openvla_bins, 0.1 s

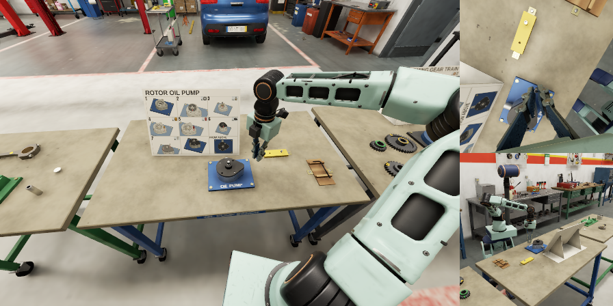R 110 8 645, 1 66 75, 69 53 -49, 9. Base. Head 12 48. Camera 601, 0 -67 -74

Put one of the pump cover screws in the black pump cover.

117 130 123 128 104 101 0 128 128 128 128 128
